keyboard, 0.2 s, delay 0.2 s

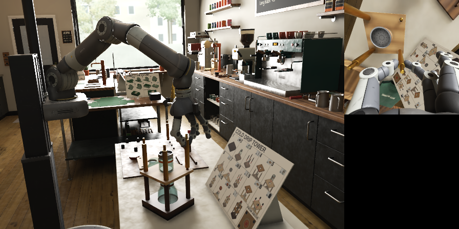R 40 370 1051, 4 100 4, 71 -6 70, 10, tips 0 -19 175, 30 96 176, 0 15 177, -30 95 176. Base. Camera 1427, -1 25 97, 100 4 0

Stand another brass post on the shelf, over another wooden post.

> f4 x10
